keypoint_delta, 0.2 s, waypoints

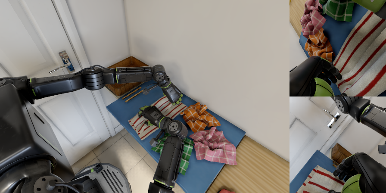R -34 611 429, -36 84 40, -57 -54 63, 31, tips 15 24 124, 21 69 126, 4 70 125, -12 70 121, -28 72 109. L 123 613 566, 12 83 55, -62 -37 70, 31, tips 15 -24 124, 21 -69 125, 4 -69 126, -12 -70 122, -27 -71 109. Base. Camera 669, -3 72 69, 100 4 0

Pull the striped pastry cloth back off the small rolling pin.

R502489498t500500500m500500501r500499500l500500500 L493474505501510491508506483t500500500i500500500m500500500r500501499l499500501 B500500500
